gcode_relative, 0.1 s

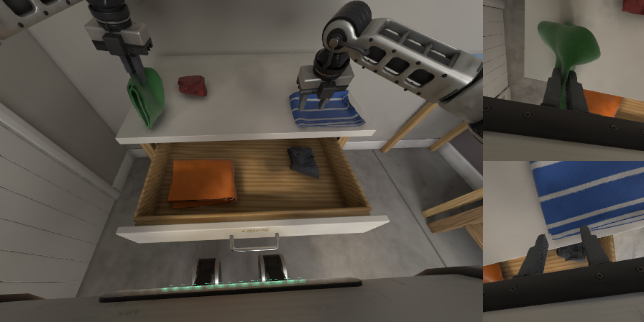R 525 -228 874, 25 -10 -96, -3 -100 9, 48. L 584 253 939, 6 10 -99, -5 -99 -10, 9. Base. Head -3 54. Camera 113 -4 1188, 58 -3 -81, -5 -100 0

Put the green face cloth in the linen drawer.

T1 G91 G1 X4.8 Y0.4 Z-0.1 A-0.2 B0.3 C-0.2 S47.6
T2 G91 G1 X-2.0 Y-1.9 Z5.0 A-0.8 B0.3 C-2.3 S4.9
